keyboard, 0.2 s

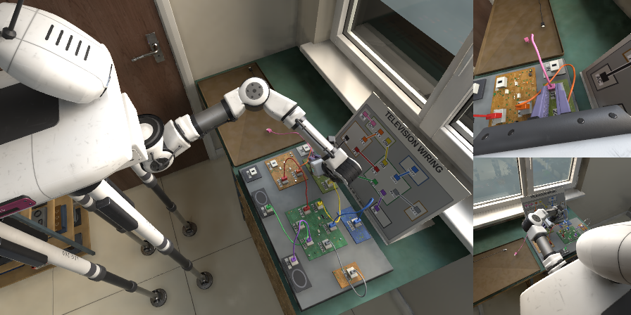R 190 925 576, -25 70 66, 93 0 36, 14. Base. Camera 1006, -9 83 54, 99 11 0

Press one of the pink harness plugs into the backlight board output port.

> d7 f2 w4 x14
